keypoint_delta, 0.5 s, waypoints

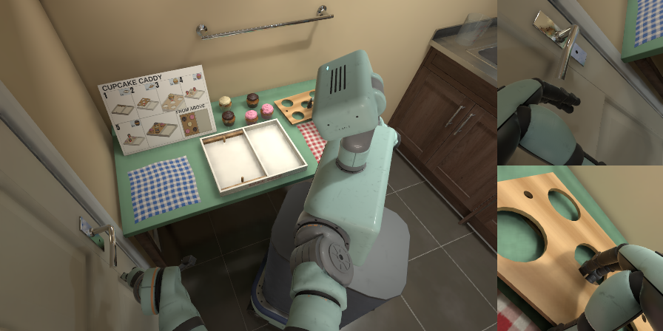R 337 896 1052, 0 100 0, -43 0 90, 63, tips 13 2 105, 18 77 106, 3 76 106. L -230 702 181, 0 100 0, 91 0 -41, 81, tips 13 10 103, 18 -89 104, 3 -90 105. Base. Camera 1717, 1 78 62, 100 -2 0

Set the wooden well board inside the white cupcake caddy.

R500497500490500520508500481t502533495i499478498m500486498 L500500500 B500500500
